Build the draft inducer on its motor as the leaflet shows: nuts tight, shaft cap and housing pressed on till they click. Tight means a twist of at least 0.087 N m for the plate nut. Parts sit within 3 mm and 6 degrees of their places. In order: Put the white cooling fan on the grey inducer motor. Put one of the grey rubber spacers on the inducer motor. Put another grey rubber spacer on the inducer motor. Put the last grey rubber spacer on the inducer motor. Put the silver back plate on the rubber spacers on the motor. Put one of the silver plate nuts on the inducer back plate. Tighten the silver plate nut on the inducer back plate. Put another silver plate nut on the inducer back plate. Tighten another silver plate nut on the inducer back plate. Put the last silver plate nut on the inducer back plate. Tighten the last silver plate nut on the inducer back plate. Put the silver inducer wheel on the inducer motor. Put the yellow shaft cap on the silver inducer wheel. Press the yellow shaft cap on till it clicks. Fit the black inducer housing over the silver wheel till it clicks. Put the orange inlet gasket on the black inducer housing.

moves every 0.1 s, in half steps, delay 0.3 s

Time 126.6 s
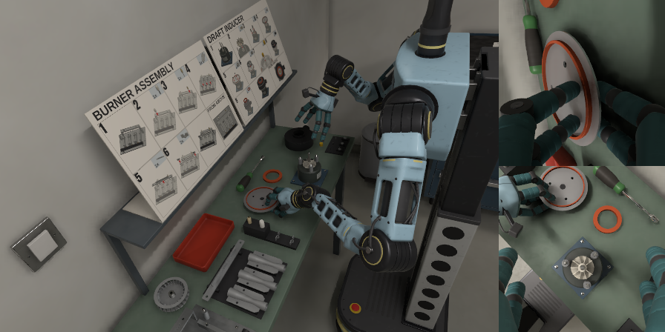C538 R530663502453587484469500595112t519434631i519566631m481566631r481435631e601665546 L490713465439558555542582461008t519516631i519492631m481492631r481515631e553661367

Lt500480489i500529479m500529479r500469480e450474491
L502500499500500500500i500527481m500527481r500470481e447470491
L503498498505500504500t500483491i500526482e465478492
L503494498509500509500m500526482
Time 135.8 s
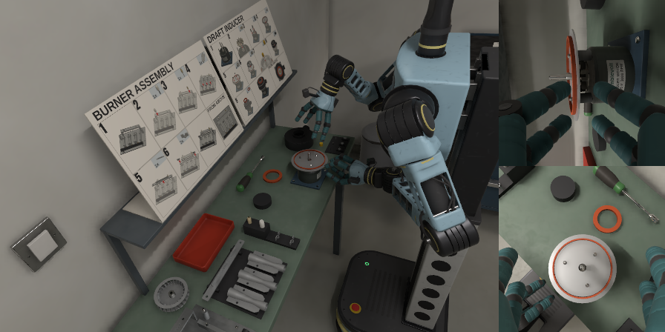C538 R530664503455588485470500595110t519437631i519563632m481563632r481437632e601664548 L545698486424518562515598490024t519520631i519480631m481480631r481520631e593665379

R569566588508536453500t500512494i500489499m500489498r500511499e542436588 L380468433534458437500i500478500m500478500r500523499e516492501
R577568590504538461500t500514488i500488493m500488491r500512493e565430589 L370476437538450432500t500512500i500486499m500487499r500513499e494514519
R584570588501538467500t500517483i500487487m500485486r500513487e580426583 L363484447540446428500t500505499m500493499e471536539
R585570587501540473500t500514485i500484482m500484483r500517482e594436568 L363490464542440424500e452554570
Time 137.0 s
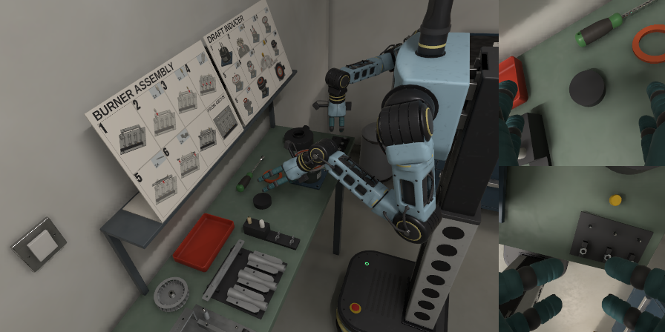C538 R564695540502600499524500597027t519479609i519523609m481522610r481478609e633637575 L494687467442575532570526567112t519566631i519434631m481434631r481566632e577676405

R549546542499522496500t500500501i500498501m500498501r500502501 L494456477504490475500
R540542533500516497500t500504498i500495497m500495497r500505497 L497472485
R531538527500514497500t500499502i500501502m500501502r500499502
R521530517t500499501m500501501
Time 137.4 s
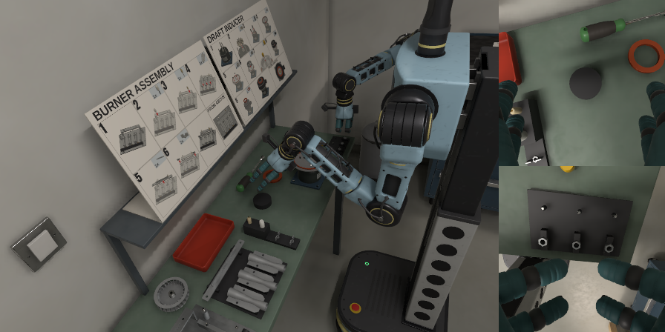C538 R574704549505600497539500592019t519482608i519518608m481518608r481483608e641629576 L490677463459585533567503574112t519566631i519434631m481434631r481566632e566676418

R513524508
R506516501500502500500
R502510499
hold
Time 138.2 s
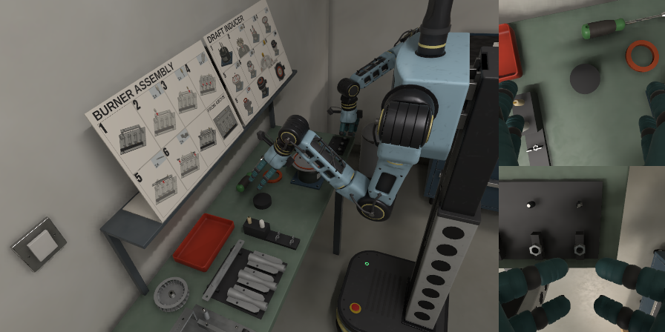C538 R579712554507600496546500589020t519482609i519518609m481518609r481482609e643628576 L490674462462587533565500576112t519566631i519434631m481434631r481566632e564676419

hold
hold
hold
R500498497 L501500494
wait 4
R501514494
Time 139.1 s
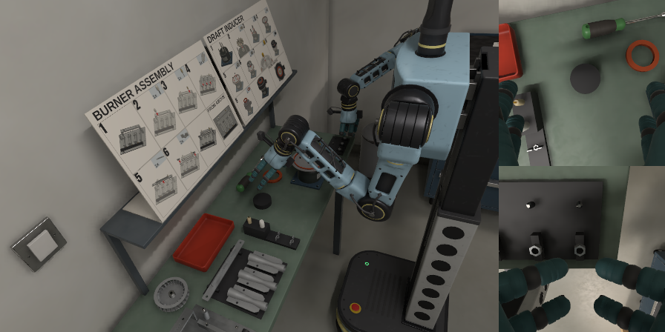C538 R579712554507600496546500589020t519482609i519518609m481518609r481482609e643628576 L490674462462587533566500576112t519566631i519434631m481434631r481566632e564676419

R500526493500498500500
R501534492
R501530494
R502520496
R500510497
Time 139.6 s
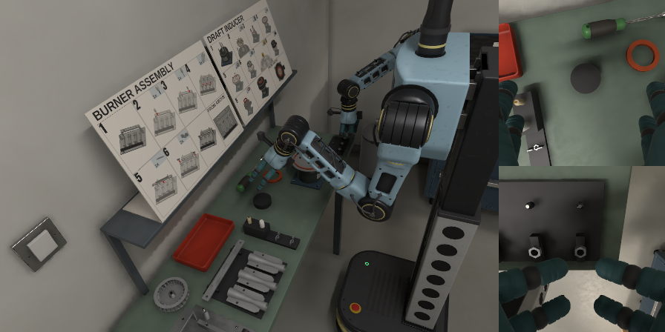C538 R579715554507600496545500589020t519482609i519518609m481518609r481482609e642630575 L490674462462587533565500576112t519566631i519434631m481434631r481566632e564676419

hold
hold
hold
R500498500
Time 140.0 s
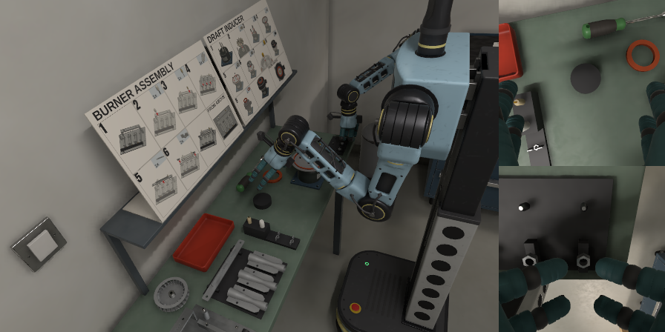C538 R579718553507600496545500589020t519482609i519518609m481518609r481482609e642632575 L490674462462587533565500576112t519566631i519434631m481434631r481566632e564676419

hold
R498498501
hold
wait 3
Rt500505500i500495500m500495500r500505500
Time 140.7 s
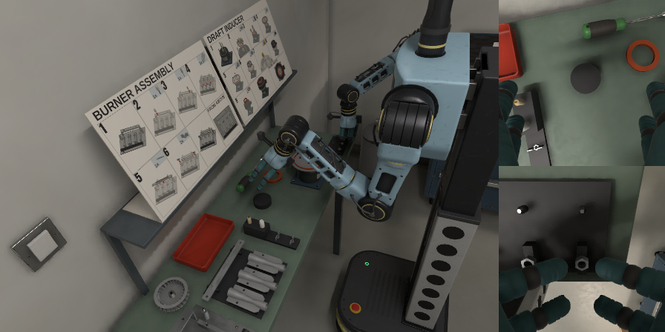C538 R578718554507600496545500589020t519482609i519518609m481518609r481482609e642632575 L490674462462587533565500576112t519566631i519434631m481434631r481566632e564676419

hold
Rt500505500i500495500r500505500
Rt500505500i500495500m500495500r500505500
Rt500505500i500495500m500495500r500505500
Rt500505500i500495500m500495500r500505500
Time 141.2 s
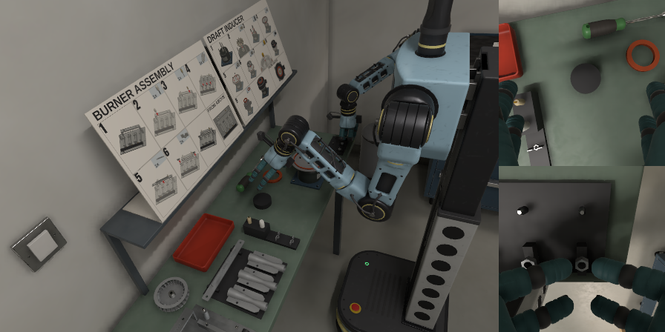C538 R578718554507600496545500589011t519487609i519514609m481514609r481486609e642632575 L490674462462587533565500576112t519566631i519434631m481434631r481566632e564676419

Rt500505500i500495500m500495500r500505500
Rt500500499i500500499m500495500r500505500
Rt500500499i500499500m500499500r500501500
Rt500502498i500497498m500498498r500502498
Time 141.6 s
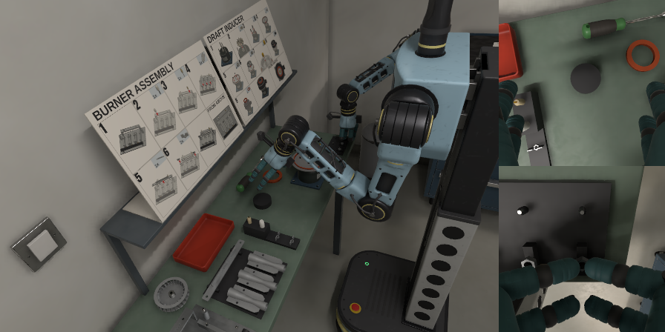C538 R578718554507600496545500589001t519492609i519509609m481508609r481492609e642632575 L490674462462587533565500576112t519566631i519434631m481434631r481566632e564676419

Rt500504498i500494497m500496496r500505496 L500498497
Rt500505498i500493496m500495496r500506495
hold
Rt500505497m500495497
hold
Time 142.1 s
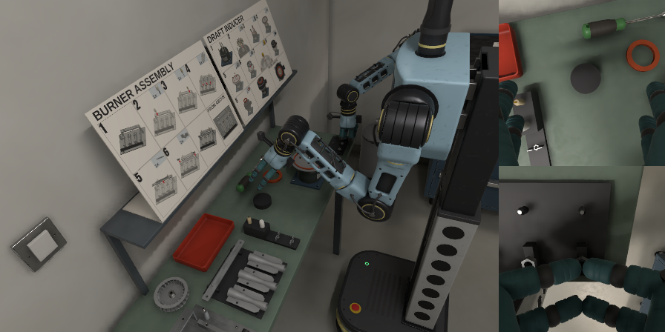C538 R578718554507600496545500589000t519492609i519509609m481506608r481494608e642632575 L490674462462587533565500576112t519566631i519434631m481434631r481566632e564676419

hold
R502484499500498500500
R499466496500492500500
R488452489500466500500
R473448480500436500500
R459448473502404499500
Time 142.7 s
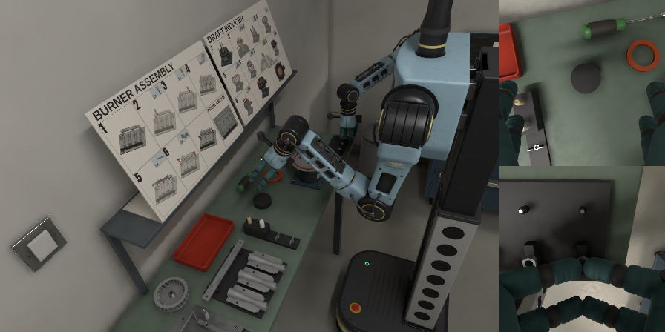C538 R578716554507600497544500590000t519493609i519509610m481506608r481494608e642631575 L490674462462587533565500576112t519566631i519434631m481434631r481566632e564676419

R448450468502382499500
R440452466502370499500
R435454463500366500500
R429456462500366500500i500492494
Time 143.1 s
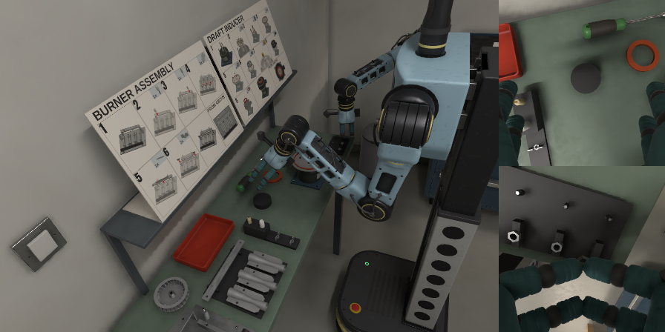C538 R573708551507600500503500600000t519493609i519509610m481506608r481494608e638633575 L490674462462587533565500576112t519566631i519434631m481434631r481566632e564676419

R427460458500366500500
R423462456500364500500
R421464453500364500500
R418466450500364500500
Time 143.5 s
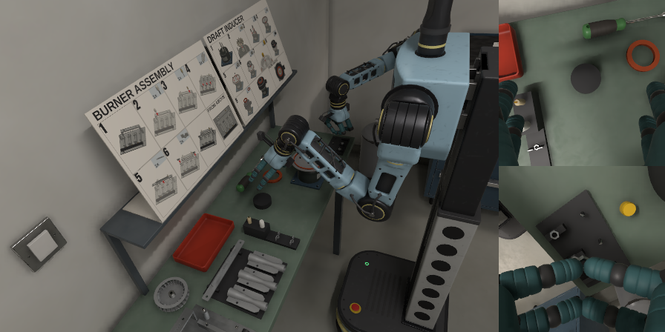C538 R562701545506600505436500577000t519493608i519509610m481506608r481494608e628640574 L490674462462587533565500576112t519566631i519434631m481434631r481566632e564676419

R419466447500366500500
R418468442501366502500t500503499i500491493
R418470438501364502500
R420474434501364502500
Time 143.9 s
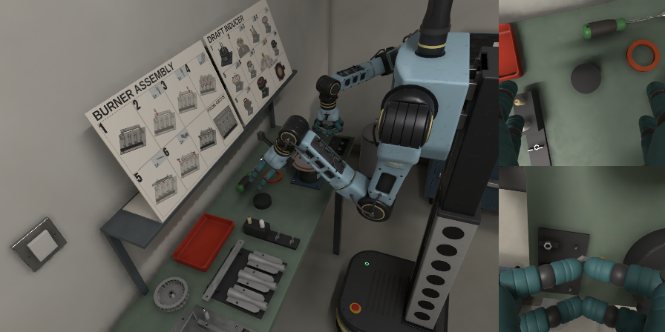C538 R550696538501600507401500514000t519493608i519509610m481506608r481494608e615643572 L490674462462587533565500576112t519566631i519434631m481434631r481566632e564676419

R420478431500364500500e409486478
R425480428500364500500
R427484427500366500500t500505496i500493495
R433488425500370503500
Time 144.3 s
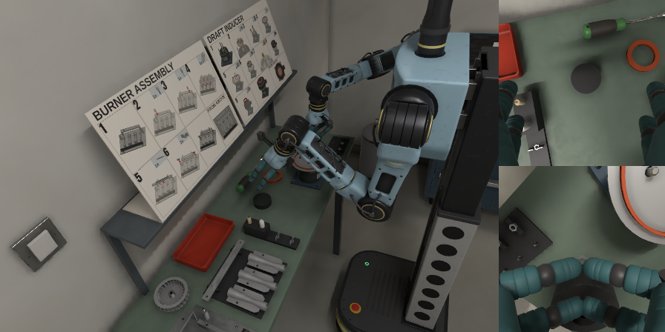C538 R536692528496600506417500444000t519492610i519508609m481506608r481494608e601643569 L490674462462587533565500576112t519566631i519434631m481434631r481566632e564676419

R440494428500374503500
R449500431500384503500
R455504436501394502500
R465510444500406500500
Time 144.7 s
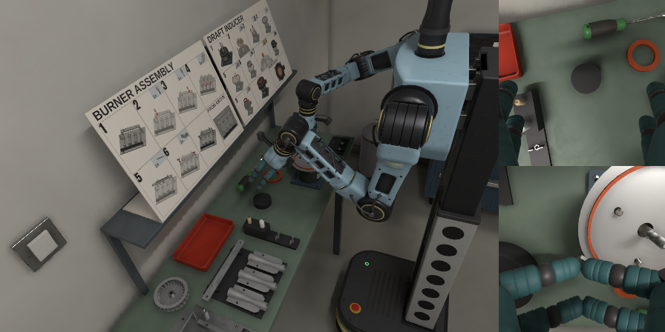C538 R525690517493600502474500403000t519492611i519508608m481506608r481494608e588640564 L490674462462587533565500576112t519566631i519434631m481434631r481566632e564676419

R470512450500418500500t500506495i500495497
R476516458498430501500
R483516465498442501500
R488518476500458503500
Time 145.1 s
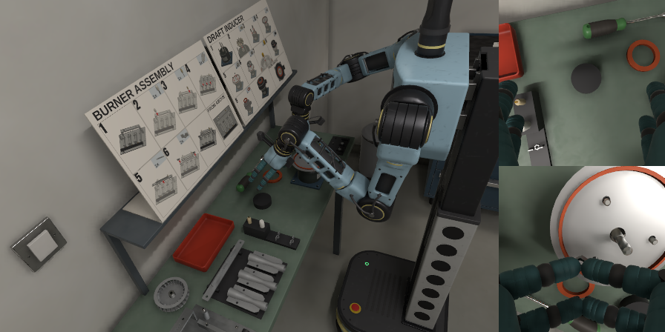C538 R519692508493600498528500404000t519492611i519508608m481506608r481494608e580639559 L490674462462587533565500576112t519566631i519434631m481434631r481566632e564676419

R495518486
R499516491501488502500
R500512497
R502506499500498500500
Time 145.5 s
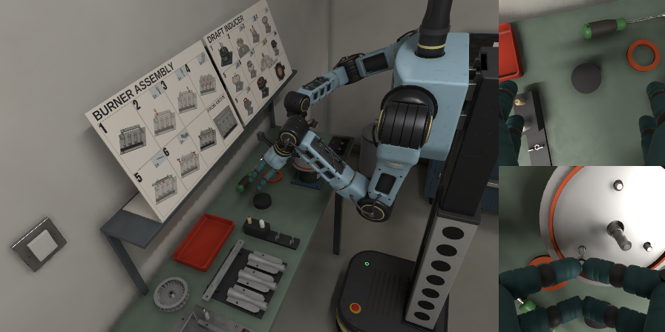C538 R516695503493600496552500415000t519492610i519509609m481506608r481494608e577639556 L490674462462587533565500576112t519566631i519434631m481434631r481566632e564676419

hold
hold
Ri500492494
hold
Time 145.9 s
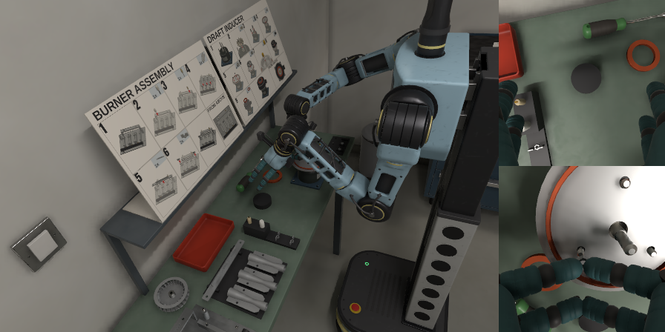C538 R516696503493600496554500416000t519493609i519509610m481506608r481494608e577639555 L490674462462587533565500576112t519566631i519434631m481434631r481566632e564676419

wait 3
R503500500
hold
hold
R502502503
R502506503
R502508503
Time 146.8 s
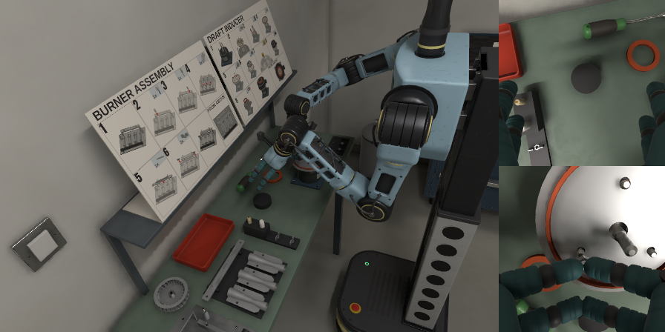C538 R516696503493600496554500416000t519493608i519510611m481506608r481494608e577640556 L490674462462587533565500576112t519566631i519434631m481434631r481566632e564676419

R503510500t500503498i500491493
R503508500
R503506500500508500500
R499504506500546500500
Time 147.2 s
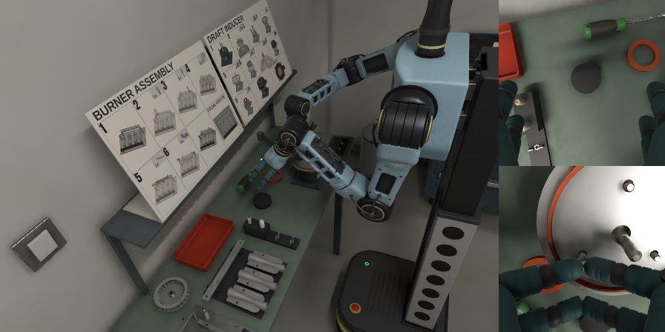C538 R516697504493600496554500416000t519493608i519509611m481506608r481494608e577640556 L490674462462587533565500576112t519566631i519434631m481434631r481566632e564676419

R498502514500592500500
R497502519500628500500
R500502524500646500500
R506502525501654502500e512524489
